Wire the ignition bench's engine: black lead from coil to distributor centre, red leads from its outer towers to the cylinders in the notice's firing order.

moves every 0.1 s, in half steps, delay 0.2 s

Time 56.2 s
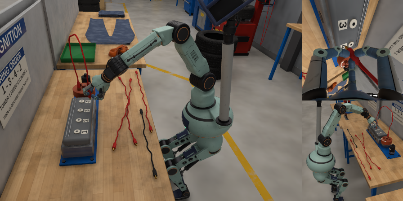C533 R427661510435574518430433525016t500483631i514505632m486506632e535585540

R459520515502498501500m513499492
R476512506
R490502502i486499491
hold
hold
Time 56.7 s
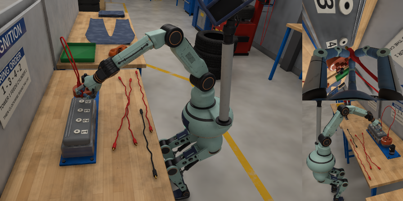C533 R415666517433572519431431519016t500483631i515506632m486506632e528590541

Rt500500501
hold
hold
hold
hold
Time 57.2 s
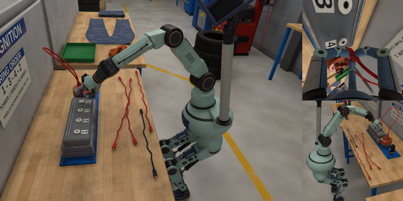C533 R415666517433572519431430519016t500483631i514506632m486507632e528590541

hold
hold
hold
hold
hold
